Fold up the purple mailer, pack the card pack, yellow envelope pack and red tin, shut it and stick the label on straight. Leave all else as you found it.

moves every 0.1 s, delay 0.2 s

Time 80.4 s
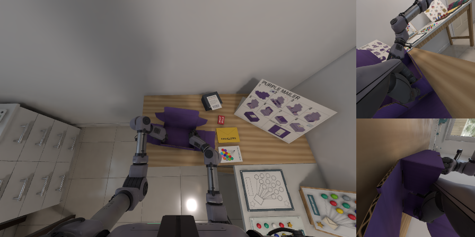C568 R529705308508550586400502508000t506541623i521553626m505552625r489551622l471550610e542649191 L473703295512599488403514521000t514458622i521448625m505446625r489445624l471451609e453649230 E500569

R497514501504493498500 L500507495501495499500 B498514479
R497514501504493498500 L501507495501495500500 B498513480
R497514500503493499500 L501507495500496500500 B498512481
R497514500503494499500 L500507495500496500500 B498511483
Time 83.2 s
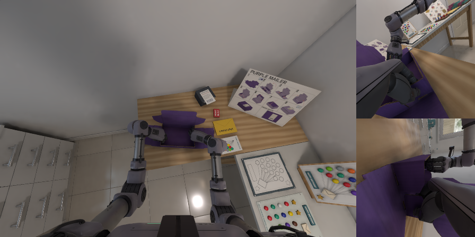C568 R529705310493569572400497493000t506541623i521554626m505552624r489551622l471550610e547651202 L473702293513599489401514508000t514459623i521448625m505446625r489445624l471451609e452651225 E500569

R498513496512501497500
R498513496512501497500
R499513496508500497500
hold
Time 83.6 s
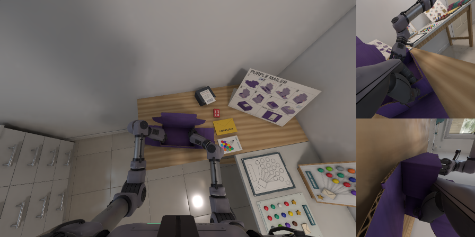C568 R528706310497553585400501496000t507541623i521554626m505552624r489551622l472547609e546650196 L473703293513599489401514508000t514459623i521448625m505446625r489445624l471451609e452651225 E500569

hold
hold
L501501498t505472486i499517492m500508496r501508497
L500501498500500500500t501491497i500505498m500502499r500502499
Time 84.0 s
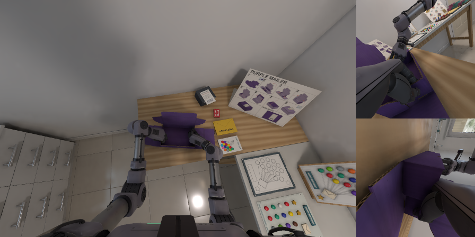C568 R528706310500552585400503498000t507541623i521554626m505552625r489550622l472547609e545650195 L473703293513599489401514508000t514459623i521448625m505446625r489445624l471451609e452651225 E500569

L500500498t500501500i500499500m500499500r500499500
R499513495506498499500 L500497497l500499500
L500490497m500499500r500499500l500498500
L499483497t500500499i500500499r500499500
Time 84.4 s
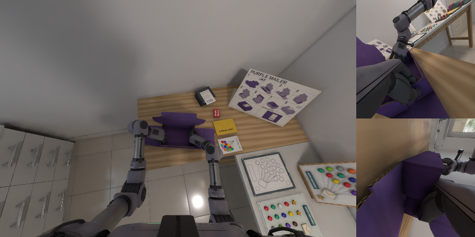C568 R528706310500552585400503498000t507541623i521554626m505552625r489551622l472547609e545650195 L472702293513599489401513508000t513461623i521446626m505445625r488444624l471451609e451651225 E500569

L498475496t500502499i500497499m500497499r500497500l499496500
L493471497t501507500i501491499m500494499r499493499l499493500
L476479503501500502500t501511501i501487500m500490500r499494497l497484501
L457492509503499504500t501512502i501488501m500489501r499493498l498488500
